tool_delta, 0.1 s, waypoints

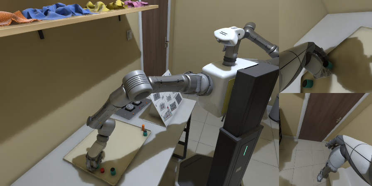R 782 456 1489, 0 100 0, -46 0 89, 104, tips 9 -10 133, 25 112 135, 7 113 135, -11 113 131. L -275 787 623, 0 100 0, 58 0 81, 36, tips 14 -24 134, 26 -77 136, 7 -77 135, -11 -43 71. Base. Camera 819, -2 49 87, 100 5 0

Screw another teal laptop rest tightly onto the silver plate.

R500500500500500500500 L500499499500500501493t501496501i500506500m500505500r500500499 B500500500
